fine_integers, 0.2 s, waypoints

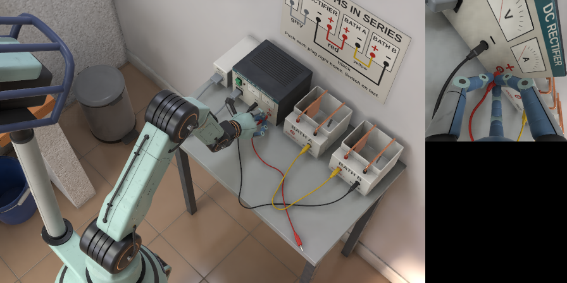R 616 61 897, 84 -2 -54, 24 -88 42, 6, tips 0 -14 145, 5 2 142, -11 8 145. Base. Camera -132 -551 2391, 33 39 -86, 71 -70 -4
61562,6141,89677,24730,6196,13431,561,0,-1351,14547,477,246,14226,-1110,776,14502,0,0,0

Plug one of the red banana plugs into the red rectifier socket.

62906,6132,89770,24696,6200,13327,0,0,490,13534,-906,-572,13198,976,-755,12997,-10,-30,0
